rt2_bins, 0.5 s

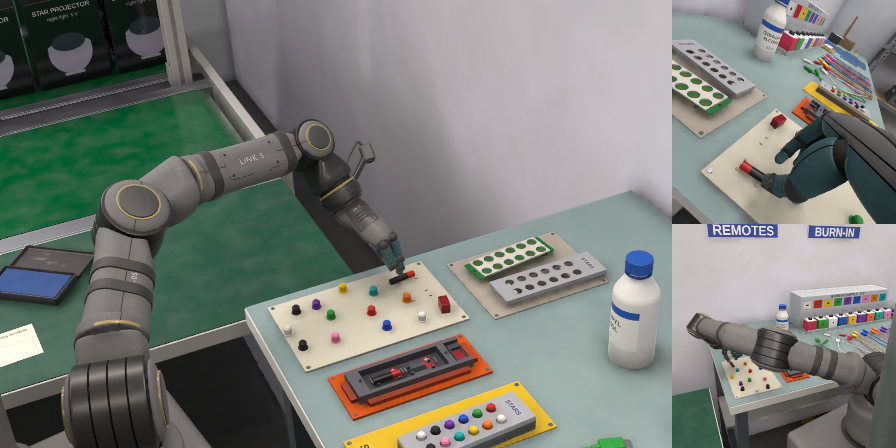R 550 179 36, 31 -4 -95, -7 -100 2, 7, tips 13 25 104, 13 54 105, 5 37 62. Base. Camera -159 -921 965, 41 73 -55, 84 -53 -8

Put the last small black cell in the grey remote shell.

0 137 128 110 128 128 128 231 128 128 128 128 128 128 128 128 128 128 128 128
